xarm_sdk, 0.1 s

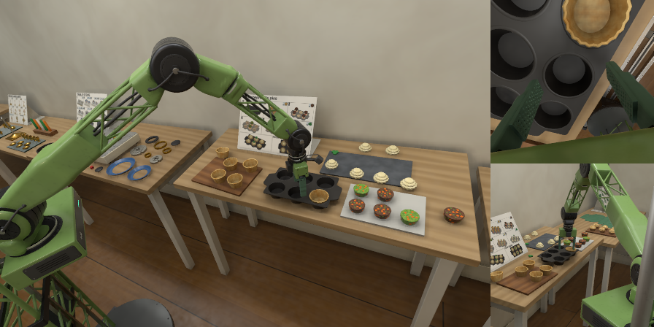R 966 -265 72, 0 0 -100, -41 -91 0, 85. Base. Camera 462 -937 822, 32 75 -58, 84 -51 -18
arm.set_servo_cartesian([965.9, -265.2, 72.2, 179.9, -0.2, -24.5])
arm.set_gripper_position(691)
base.move(0.0, 0.0, 0.0)

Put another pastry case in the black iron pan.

arm.set_servo_cartesian([936.3, -216.2, 77.2, 180.0, 0.0, -24.5])
base.move(0.1, -0.2, 0.0)
